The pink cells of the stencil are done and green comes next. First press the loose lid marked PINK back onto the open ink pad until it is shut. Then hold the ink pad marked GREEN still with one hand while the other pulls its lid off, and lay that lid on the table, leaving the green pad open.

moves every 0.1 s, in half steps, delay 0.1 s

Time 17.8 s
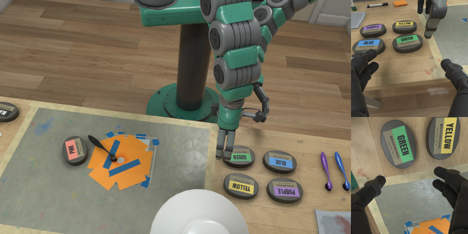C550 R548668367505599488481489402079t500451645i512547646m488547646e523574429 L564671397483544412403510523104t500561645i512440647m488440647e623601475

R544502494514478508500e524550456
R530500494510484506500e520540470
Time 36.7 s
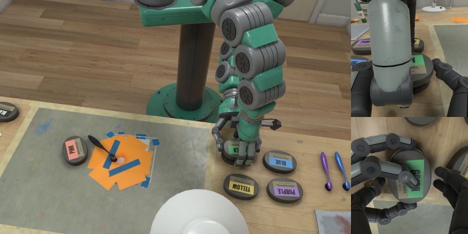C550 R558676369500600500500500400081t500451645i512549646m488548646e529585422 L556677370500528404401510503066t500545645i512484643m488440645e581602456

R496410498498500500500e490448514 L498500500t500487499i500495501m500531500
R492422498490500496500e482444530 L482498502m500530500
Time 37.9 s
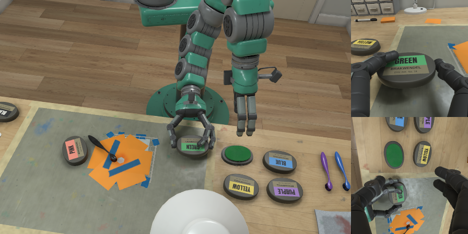C550 R552643368511595472499471404081t500451645i512549646m488548646e529554445 L520677372500528404401510503072t500548645i512475645m488443646e541604463

L484532500
L496526500
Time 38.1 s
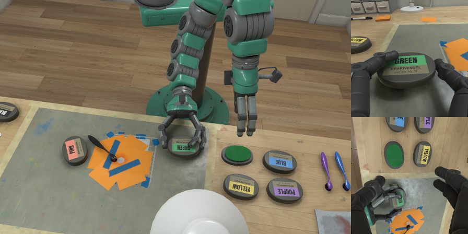C550 R552643368511595471499471404081t500451645i512549646m488548646e529554445 L517680372500528404401510503072t500548645i512475645m488443646e539606463

L500516500
hold
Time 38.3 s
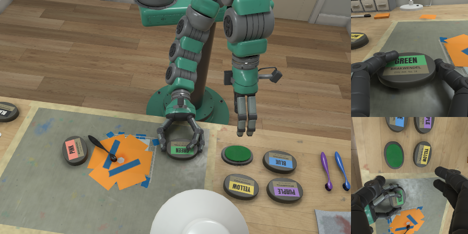C550 R552643368511595471499471404081t500451645i512549646m488548646e529554445 L516683372500528404401510503072t500548645i512475645m488443646e537609464

hold
hold
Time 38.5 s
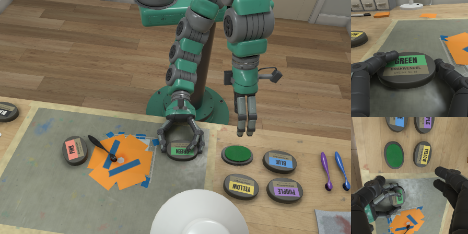C550 R552643368511595471499471404081t500451645i512549646m488548646e529554445 L516684372500528404401510503072t500548645i512475645m488443646e537609464

Lt500490500m500518501
L502500500t500497500m500505501
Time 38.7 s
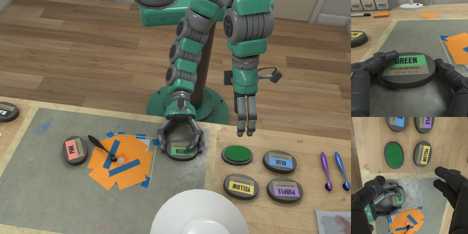C550 R552643368511595471499471404081t500451645i512549646m488548646e529554445 L516684372500528404401510503072t500548645i512475645m488443646e537609464

Lt500501500m500499500
L502500500t500501500i500498500m500499500
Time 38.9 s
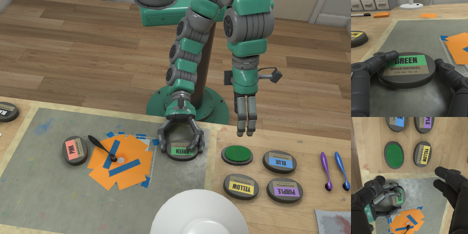C550 R552643368511595471499471404081t500451645i512549646m488548646e529554445 L517684372500528404401510503073t500549645i512475645m488442646e537609464

L502500500t500502500i500497500m500498500
L504500500t500502500i500496500m500498500
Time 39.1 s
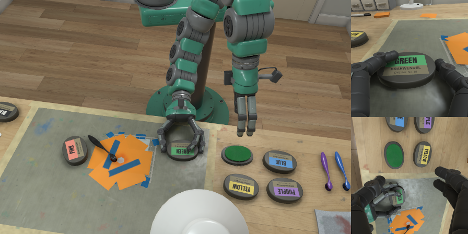C550 R552643368511595471499471404081t500451645i512549646m488548646e529554445 L517684372500528404401510503076t500550645i512474645m488440646e537609463

Lt500506500i500491500m500495500
L502496502t500511500i500480501m500491500
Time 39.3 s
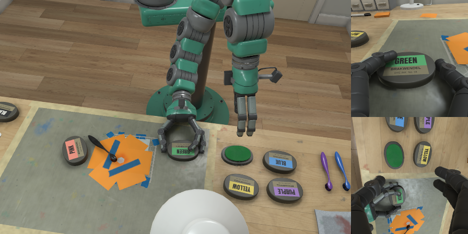C550 R552643368511595471499471404081t500451645i512549646m488548646e529554445 L517684372500528404401510503079t500551645i512472645m488439646e538609463

L502480506t500513500i500471501m500489500
L500464512t500509500i500474501m500494501
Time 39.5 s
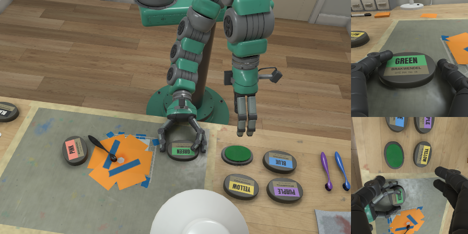C550 R552643368511595471499471404081t500451645i512549646m488548646e529554445 L517683373500528404401510503093t500558645i512461646m488434646e538609463

L500454526t500502500i500483500m500499501
L500454542m500504501
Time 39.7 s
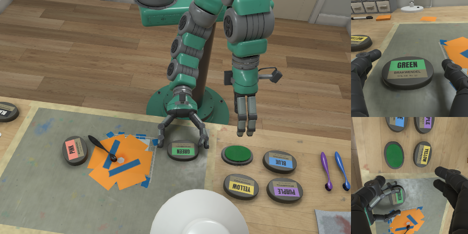C550 R552643368511595471499471404081t500451645i512549646m488548646e529554445 L517678374500528404401510503110t500564645i512444647m488429646e540605464

L498454556m500505500
L500454558m500505500
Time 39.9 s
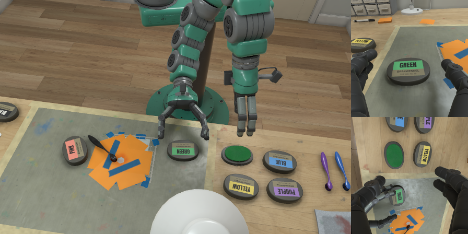C550 R552643368511595472499471404081t500451645i512549646m488548646e529554445 L517673380500528404401510503109t500562645i512440647m488431647e543600465

L500464550m500504500
L500474534m500504500
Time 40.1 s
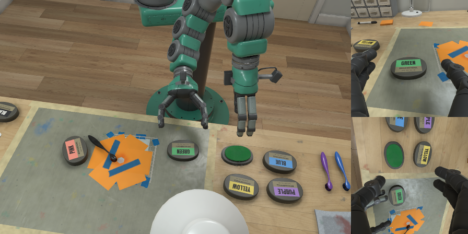C550 R552643368511595472499471404081t500451645i512549646m488548646e529554445 L517668387500528404401510503107t500562645i512440647m488435647e547594468

L498490520m500504500
L500496506
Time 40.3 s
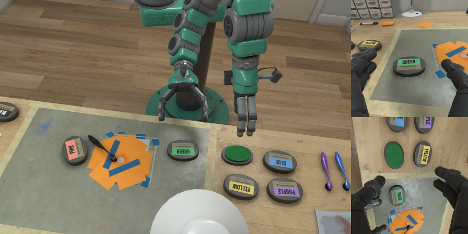C550 R552643368511595472499471404081t500451645i512549646m488548646e529554445 L517666389500528404401510503107t500562645i512440647m488437647e547593469

hold
hold
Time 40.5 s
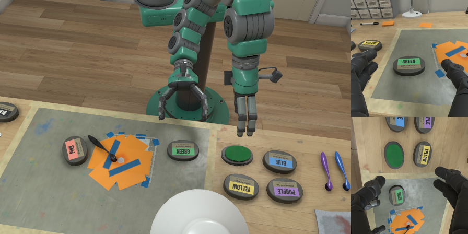C550 R552643368511595471499471404081t500451645i512549646m488548646e529554445 L517666389500528404401510503106t500562645i512440647m488439647e548592469

hold
hold
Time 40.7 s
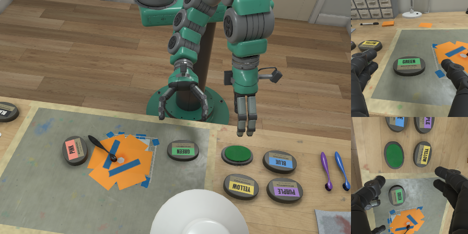C550 R552643368511595471499471404081t500451645i512549646m488548646e529554445 L517666389500528404401510503106t500562645i512440647m488439647e548592469

hold
hold
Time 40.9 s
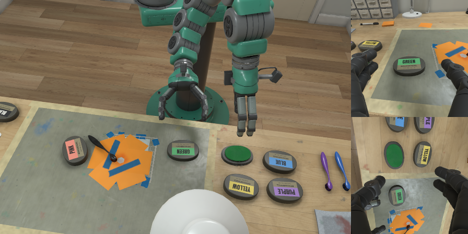C550 R552643368511595471499471404081t500451645i512549646m488548646e529554445 L517666389500528404401510503106t500562645i512440647m488439647e548592469

hold
hold
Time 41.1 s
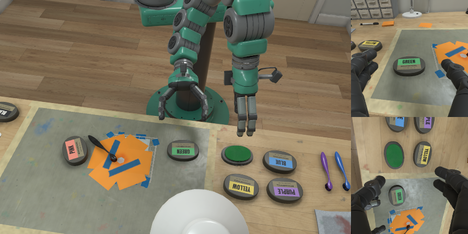C550 R552643368511595471499471404081t500451645i512549646m488548646e529554445 L517666389500528404401510503106t500562645i512440647m488439647e548592469

done
